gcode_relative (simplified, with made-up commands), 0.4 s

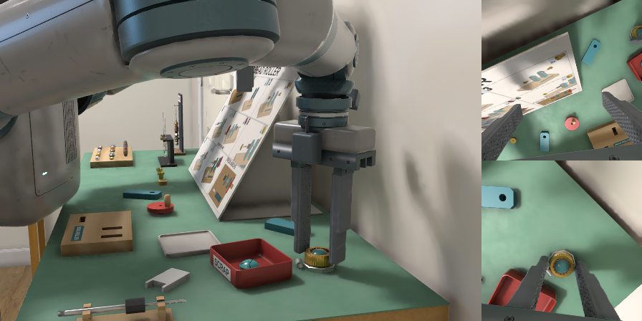R 542 -163 27, 0 0 -100, 76 -65 0, 46. L 434 87 235, 0 0 -100, 0 -100 0, 128. Camera 468 -824 275, -5 98 -19, 100 5 0

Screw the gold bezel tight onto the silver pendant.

T1 G91 G1 X-0.2 Y-0.1 Z0.1 A0.1 B0.1 C0.3 S26.8
